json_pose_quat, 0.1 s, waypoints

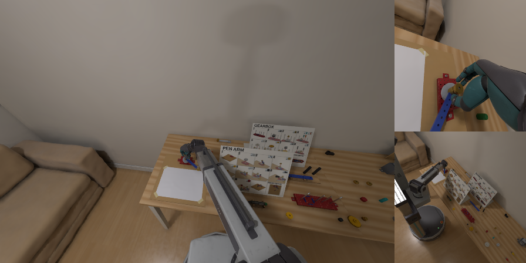R 604 361 72, 0 -2 -100, 57 82 -1, 32, tips 15 24 122, 24 71 122, 6 71 123, -9 31 78, -18 32 70. Base. Camera 35 185 872, 72 11 -68, 16 -99 0
{"arm": {"position": [0.604, 0.361, 0.072], "rotation": [0.005, 0.300, 0.954, -0.007], "gripper": 0.032, "thumb": [0.015, 0.024, 0.122], "index": [0.024, 0.071, 0.122], "middle": [0.006, 0.071, 0.123], "ring": [-0.009, 0.031, 0.078], "little": [-0.018, 0.032, 0.070]}, "base": [0.000, 0.000, 0.000]}

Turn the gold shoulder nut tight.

{"arm": {"position": [0.606, 0.361, 0.073], "rotation": [0.002, -0.145, 0.989, -0.002], "gripper": 0.033, "thumb": [0.015, 0.023, 0.122], "little": [-0.018, 0.033, 0.070]}}
